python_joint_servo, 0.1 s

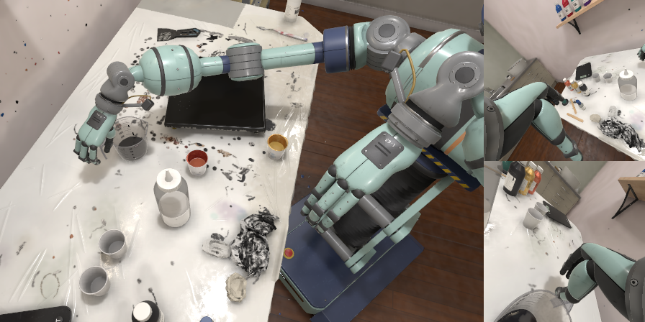R joints 62 42 -30 44 68 -61 -43, 720 -504 81, 14 -10 -98, 91 41 9, 26, tips 15 27 124, 21 67 125, 4 67 125, -12 68 122. L joints 120 19 -80 101 84 -99 81, 486 -3 399, 0 0 -100, -100 0 0, 96, tips 15 12 123, 21 -106 124, 4 -106 125, -13 -107 122. Torso joints 302. Camera 776 78 849, -38 -39 -84, -79 60 8
right.servo_j([1.084, 0.735, -0.527, 0.769, 1.178, -1.067, -0.756])
right.gripper.move(0.026)
right.move_thumb(0.015, 0.027, 0.124)
right.move_index(0.021, 0.067, 0.125)
right.move_middle(0.004, 0.067, 0.125)
right.move_ring(-0.012, 0.068, 0.122)
left.servo_j([2.093, 0.337, -1.388, 1.766, 1.468, -1.732, 1.409])
left.gripper.move(0.096)
left.move_thumb(0.015, 0.012, 0.123)
left.move_index(0.021, -0.106, 0.124)
left.move_middle(0.004, -0.106, 0.125)
left.move_ring(-0.013, -0.107, 0.122)
torso.move(0.302)

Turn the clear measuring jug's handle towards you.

right.servo_j([1.101, 0.737, -0.533, 0.733, 1.141, -1.043, -0.705])
right.move_thumb(0.015, 0.026, 0.124)
right.move_index(0.021, 0.067, 0.126)
